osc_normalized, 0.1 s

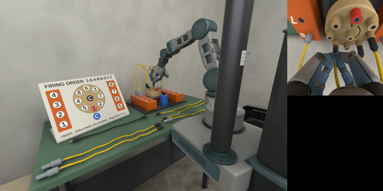R 698 8 175, 59 10 -80, 41 82 40, 4, tips 0 -7 160, 11 0 160, 0 15 159, -15 0 159. Base. Camera -284 476 355, 90 -33 -27, -36 -93 -5

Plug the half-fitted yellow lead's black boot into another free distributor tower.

[-0.003, -0.002, -0.027, 0.000, 0.000, 0.000, 1.00, 0.000, 0.000, 0.000, 0.000, 0.000, 0.000, 0.000, 0.000, 0.000, 0.000, 0.000, 0.000, 0.000, 0.000, 0.000]
